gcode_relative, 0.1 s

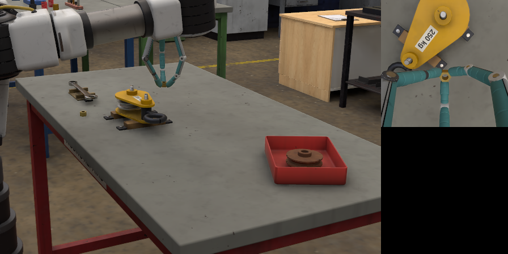R 488 167 108, 0 0 -100, 95 31 0, 12, tips 0 -11 199, 11 7 199, -11 7 199. Base. Camera 35 -1388 516, 31 90 -31, 95 -32 1

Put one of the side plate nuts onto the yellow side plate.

G91 G1 X-12.1 Y-6.9 Z3.0 A0.2 B-0.1 C8.1 S0.0
